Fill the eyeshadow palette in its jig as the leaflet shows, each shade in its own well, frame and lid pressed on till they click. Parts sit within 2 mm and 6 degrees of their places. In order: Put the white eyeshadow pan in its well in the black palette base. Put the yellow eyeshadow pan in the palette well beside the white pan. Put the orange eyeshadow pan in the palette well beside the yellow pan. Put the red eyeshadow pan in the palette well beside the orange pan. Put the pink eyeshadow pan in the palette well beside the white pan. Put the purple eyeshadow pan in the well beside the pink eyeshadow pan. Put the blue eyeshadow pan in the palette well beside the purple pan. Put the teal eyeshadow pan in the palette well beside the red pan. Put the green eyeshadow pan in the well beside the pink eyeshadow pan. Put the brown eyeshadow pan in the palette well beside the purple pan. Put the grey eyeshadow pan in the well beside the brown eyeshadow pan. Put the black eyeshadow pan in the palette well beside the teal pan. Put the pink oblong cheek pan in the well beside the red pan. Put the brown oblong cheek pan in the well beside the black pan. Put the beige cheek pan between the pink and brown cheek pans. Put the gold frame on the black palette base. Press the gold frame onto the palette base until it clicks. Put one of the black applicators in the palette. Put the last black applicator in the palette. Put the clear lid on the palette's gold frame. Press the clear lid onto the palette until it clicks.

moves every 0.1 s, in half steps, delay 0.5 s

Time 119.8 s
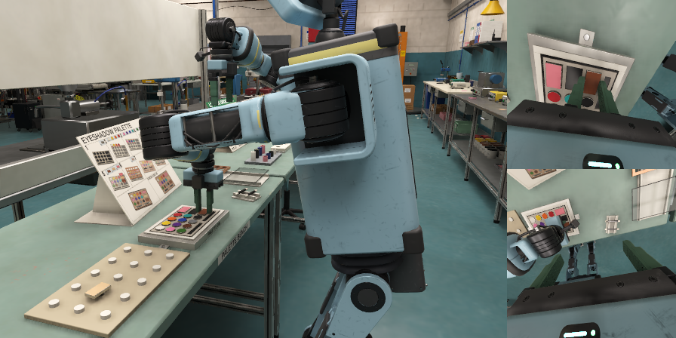C516 R479536557500600500531500595110e522515611 L465615526499600500595501469025e456543452

hold
hold
hold
L501504498500500500505
L501502498
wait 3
L499480497
L495460489
L484450463
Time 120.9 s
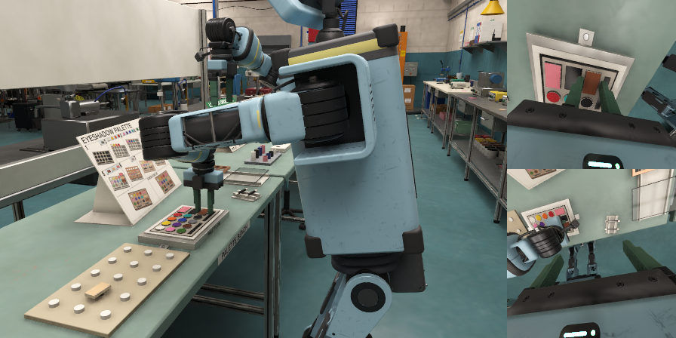C516 R479536557500600500531500595110e522515611 L465615526499600500595501469030e456543452

L474454435
L463464411499502497500e476468410
L459476396499504497504
L456486389498504499500
L456492389498504499500
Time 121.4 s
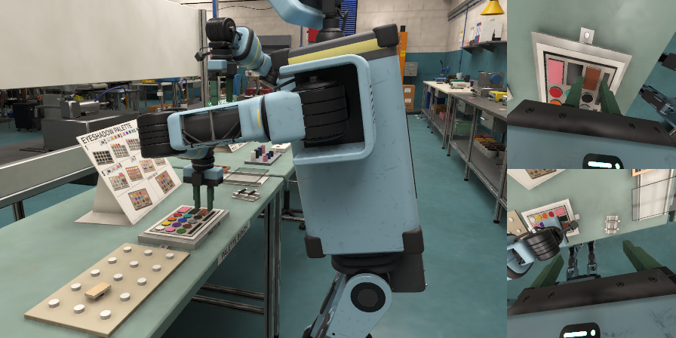C516 R479535558500600500531500595110e523515611 L464608523498600500595502469030e454540448

L455496391500504500500
L455500391500504500500e513486394
L455502388498504499500e520486398
L455502388498504499500e528490401
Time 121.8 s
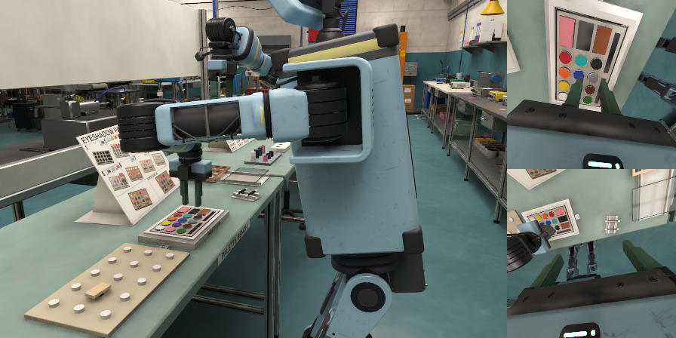C516 R479536557500600500531500595110e522515611 L457603504499600500594501467034e450534426

L456500389498504499500e534492405
L456502389498504499500e540492411
L456504389498504499500e543494418
L455506388500504500500e546496425
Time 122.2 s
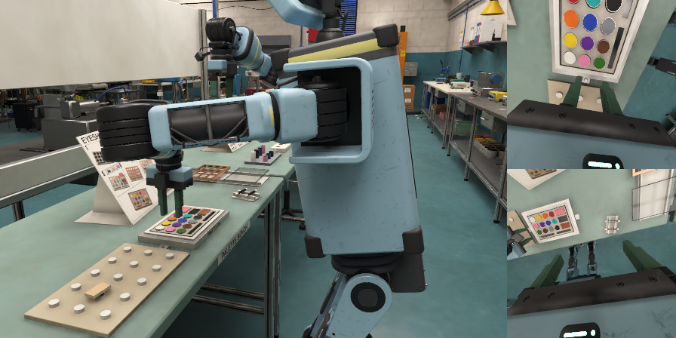C516 R479536557500600500531500595110e522515611 L447602480499600500593501464034e453532402

L455510388500504500500e544498433
L457514392
L462524402498502499500
L468532418
